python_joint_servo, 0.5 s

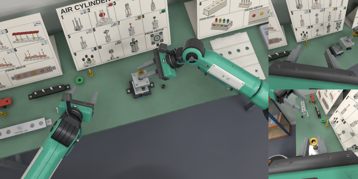R joints 68 24 -60 79 -79 61 -43, 702 24 193, 9 83 -56, 99 -10 1, 24. L joints 67 60 -67 111 -122 45 27, 685 243 191, 72 -41 -57, -49 -87 0, 70. Torso joints 591. Camera 291 169 1373, 29 -8 -95, -28 -96 0
right.servo_j([1.184, 0.418, -1.039, 1.386, -1.386, 1.058, -0.747])
right.gripper.move(0.024)
left.servo_j([1.164, 1.047, -1.166, 1.937, -2.124, 0.780, 0.463])
left.gripper.move(0.070)
torso.move(0.591)

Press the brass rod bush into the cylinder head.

right.servo_j([1.170, 0.417, -1.042, 1.383, -1.389, 1.050, -0.760])
right.gripper.move(0.000)
